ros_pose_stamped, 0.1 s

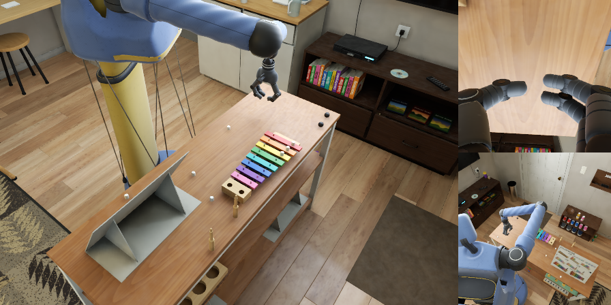R 618 16 88, 0 -1 -100, -89 45 -1, 22, tips 0 -23 158, 15 22 160, -15 21 160. Base. Camera 701 -1465 1131, -13 71 -70, 98 18 1
pose: {position: {x: 0.6177, y: 0.0165, z: 0.0876}, orientation: {x: 0.525, y: -0.851, z: 0.006, w: 0.003}}
gripper: {position: 0.0221}
thumb: {thumb_x: 0.0000, thumb_y: -0.0232, thumb_z: 0.1584}
index: {index_x: 0.0152, index_y: 0.0217, index_z: 0.1598}
middle: {middle_x: -0.0152, middle_y: 0.0212, middle_z: 0.1600}
base: {forward: 0.0000, left: 0.0000, turn_left: 0.000}

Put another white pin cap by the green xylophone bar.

pose: {position: {x: 0.6027, y: 0.0689, z: 0.0855}, orientation: {x: 0.525, y: -0.851, z: 0.004, w: 0.002}}
gripper: {position: 0.0229}
thumb: {thumb_x: 0.0000, thumb_y: -0.0233, thumb_z: 0.1591}
index: {index_x: 0.0152, index_y: 0.0223, index_z: 0.1598}
middle: {middle_x: -0.0152, middle_y: 0.0213, middle_z: 0.1600}
